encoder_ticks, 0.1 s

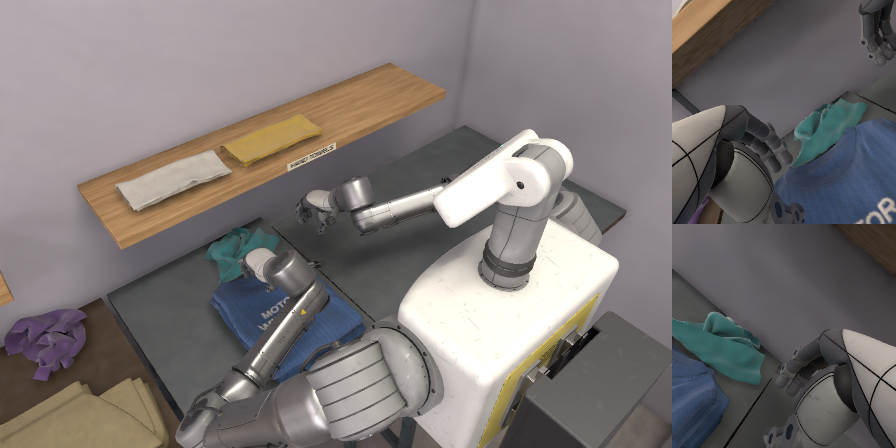R joints 49 47 -71 102 17 -55 74, 704 -161 146, 18 4 -98, 97 17 18, 43, tips 14 21 134, 25 81 135, 6 81 135, -11 82 131. L joints 33 28 -58 113 -7 -84 71, 612 62 159, 26 0 -97, -97 0 -26, 43, tips 14 -21 134, 25 -81 135, 6 -80 135, -11 -81 132. Torso joints 812. Base. Camera -176 475 1139, 57 -47 -67, -64 -77 0
2608,2585,1242,3204,2237,1417,2888,43,14,21,134,25,81,135,6,81,135,-11,82,131,2418,2362,1388,3331,1973,1094,2853,43,14,-21,134,25,-81,135,6,-80,135,-11,-81,132,812,0,0,2048

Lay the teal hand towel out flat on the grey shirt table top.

2607,2591,1243,3213,2240,1415,2888,44,14,21,134,25,81,135,7,82,135,-11,82,131,2419,2359,1386,3334,1971,1088,2853,44,14,-21,134,25,-81,135,7,-81,135,-11,-82,132,812,33,34,2048
